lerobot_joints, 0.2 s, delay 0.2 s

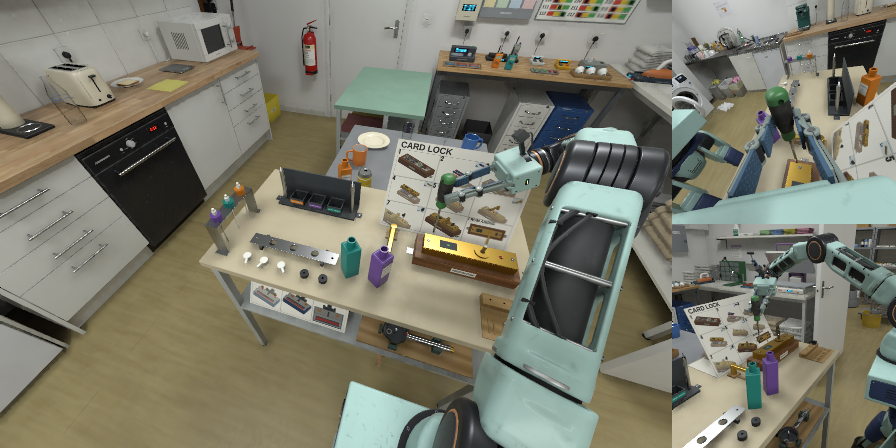R joints 13 58 -12 56 58 116 47, 562 30 265, -32 86 -40, 94 35 -1, 33. Torso joints 405. Base. Camera -3 158 681, 65 21 -73, 30 -95 0
{"j1.pos": 13.1, "j2.pos": 57.7, "j3.pos": -12.1, "j4.pos": 56.3, "j5.pos": 57.6, "j6.pos": 115.7, "j7.pos": 47.2, "grip.pos": 24, "t1.pos": 405.3, "forward.pos": 0.0, "left.pos": 0.0, "turn_left.pos": 0.0}

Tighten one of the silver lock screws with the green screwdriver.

{"j1.pos": 20.7, "j2.pos": 64.9, "j3.pos": 2.1, "j4.pos": 49.0, "j5.pos": 52.4, "j6.pos": 115.2, "j7.pos": 51.2, "grip.pos": 0, "t1.pos": 405.6, "forward.pos": -0.1, "left.pos": 0.0, "turn_left.pos": 0.0}
